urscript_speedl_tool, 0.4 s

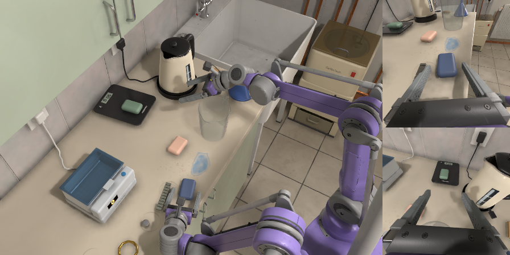R -23 1002 946, -78 58 24, 30 0 95, 80. L -25 1159 612, 17 45 88, 98 0 -19, 80. Camera 1180, 0 79 61, 100 1 0

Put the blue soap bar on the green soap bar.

speedl(in_tool([0.000, 0.000, 0.000, 0.00, 0.00, 0.00]), a=5) # right
rq_move(0) # right
speedl(in_tool([-0.006, -0.001, 0.011, 0.00, 0.00, 0.00]), a=5) # left
rq_move(0) # left
